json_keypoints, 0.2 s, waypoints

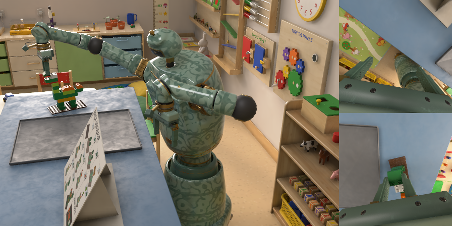R 553 -536 224, 1 2 -100, -9 -100 -2, 31. L 393 299 163, 0 0 -100, 0 -100 0, 110. Base. Camera 1141 1390 893, -52 -74 -43, -82 58 0
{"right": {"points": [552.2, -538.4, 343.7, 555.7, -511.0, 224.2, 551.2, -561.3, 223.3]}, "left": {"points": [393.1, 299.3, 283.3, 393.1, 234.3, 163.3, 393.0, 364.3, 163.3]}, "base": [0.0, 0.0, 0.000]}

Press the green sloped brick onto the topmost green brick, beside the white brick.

{"right": {"points": [553.1, -539.2, 335.9, 554.8, -527.6, 216.0, 553.1, -547.5, 215.8]}, "left": {"points": [393.0, 299.4, 283.2, 392.9, 234.4, 163.2, 392.9, 364.4, 163.2]}, "base": [0.0, -0.1, 0.000]}
